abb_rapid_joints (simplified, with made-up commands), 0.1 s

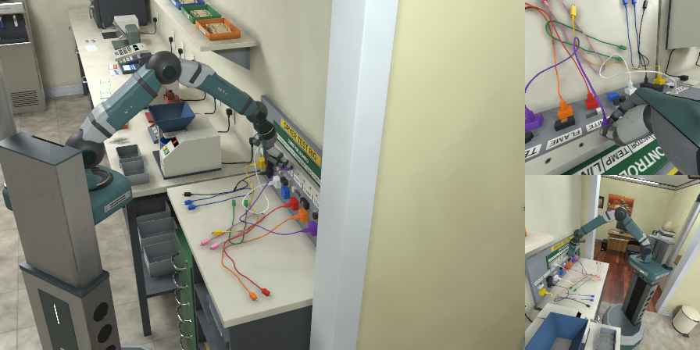R joints 35 44 85 25 -117, 585 -409 1063, 18 -78 -60, 36 62 -70, 0, tips 20 38 124, 16 60 126, 7 45 62. Torso joints 769. Base. Camera -946 -1194 2007, 75 44 -50, 50 -86 0
MoveAbsJ [34.8,44.3,85.1,24.7,-116.7], v10, fine, tool0;
g_MoveTo 0.0;
Set_thumb [19.6,38.4,123.8];
Set_index [16.4,60.1,126.2];
Set_middle [6.6,45.2,62.2];
Set_torso [768.9];
Set_base [0.0,0.0,0.0];

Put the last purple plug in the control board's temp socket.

MoveAbsJ [34.8,43.8,86.5,22.4,-115.6], v100, fine, tool0;
Set_thumb [19.0,67.2,110.2];
Set_index [21.8,26.9,109.2];
Set_middle [6.6,45.3,62.0];
